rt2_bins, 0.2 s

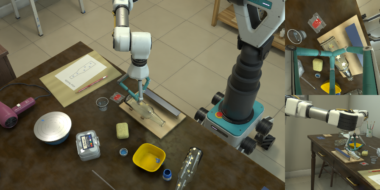R 573 -213 49, 16 -1 -99, -48 88 -8, 0, tips 0 -7 167, 5 3 168, -5 2 167. Camera 1181 463 1087, -47 -48 -74, -70 72 -3

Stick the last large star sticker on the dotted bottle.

0 127 128 125 129 135 128 255 128 128 128 128 128 128 128 128 128
